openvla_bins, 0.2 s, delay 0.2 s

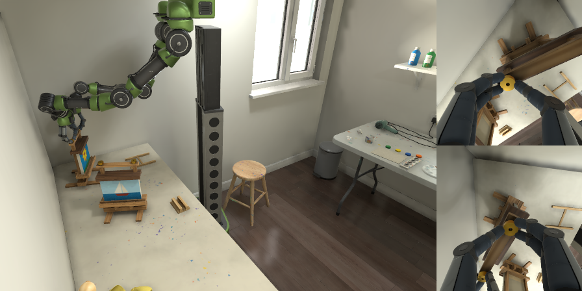R -824 -104 1557, -1 88 47, 71 -32 62, 16, tips 0 -17 144, 12 17 146, -12 16 146. L -787 -36 1433, -1 88 47, 33 -44 83, 16, tips 0 17 145, 12 -16 146, -12 -16 146. Base. Camera 955, 1 -88 -47

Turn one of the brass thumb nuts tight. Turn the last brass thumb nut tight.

128 128 127 128 113 120 28 128 124 129 128 132 129 128 131 129 128 127 128 128 113 120 29 128 131 129 128 124 129 128 124 129 128 128 128
